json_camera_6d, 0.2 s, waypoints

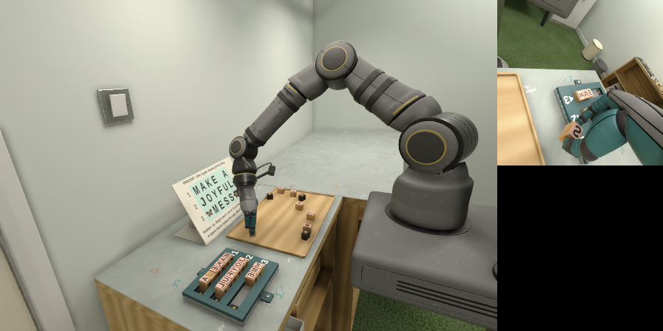R 10 169 693, 7 92 39, -2 40 -92, 11, tips 13 22 104, 13 54 105, 6 37 53. Base. Camera 452, -7 -95 -31
{"arm": {"position": [0.010, 0.169, 0.693], "rotation": [0.997, -0.058, -0.050, -0.023, 0.395, -0.918], "gripper": 0.011, "thumb": [0.013, 0.022, 0.104], "index": [0.013, 0.054, 0.105], "middle": [0.006, 0.037, 0.053]}, "base": [0.000, 0.000, 0.000]}

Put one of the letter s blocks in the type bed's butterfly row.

{"arm": {"position": [0.001, 0.191, 0.630], "rotation": [0.902, -0.194, 0.386, 0.431, 0.351, -0.831], "gripper": 0.000, "thumb": [0.014, 0.034, 0.101], "index": [0.014, 0.044, 0.102], "middle": [0.006, 0.037, 0.053]}, "base": [0.000, 0.000, 0.000]}
